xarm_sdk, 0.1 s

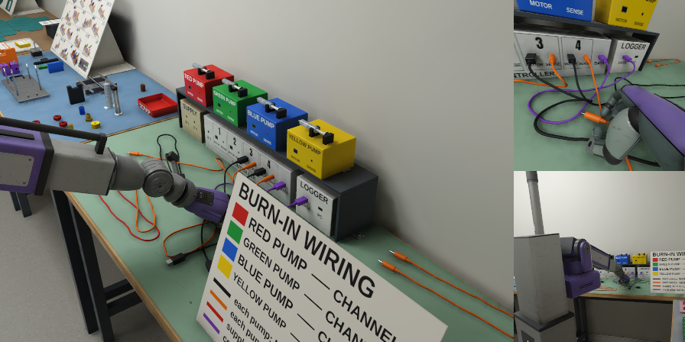R 697 217 797, 13 45 -88, 96 -28 0, 5, tips 18 32 104, 18 67 104, 6 36 87, -8 32 78, -18 33 70. Base. Camera 596 -807 1530, 16 84 -51, 98 -20 -1
arm.set_servo_cartesian([696.9, 216.7, 797.1, 179.7, -28.1, 74.1])
arm.set_gripper_position(45)
arm.move_thumb(17.6, 31.8, 104.1)
arm.move_index(18.3, 67.1, 103.8)
arm.move_middle(6.3, 36.2, 86.5)
arm.move_ring(-8.3, 31.5, 77.8)
arm.move_little(-18.2, 32.6, 70.3)
base.move(0.0, 0.0, 0.0)

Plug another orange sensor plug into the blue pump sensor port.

arm.set_servo_cartesian([696.2, 216.4, 792.3, 180.2, -28.0, 73.8])
arm.set_gripper_position(0)
arm.move_thumb(18.6, 39.5, 100.5)
arm.move_index(19.3, 59.1, 101.7)
arm.move_middle(6.3, 34.7, 83.2)
arm.move_ring(-8.3, 30.9, 74.0)
arm.move_little(-17.2, 31.6, 66.9)
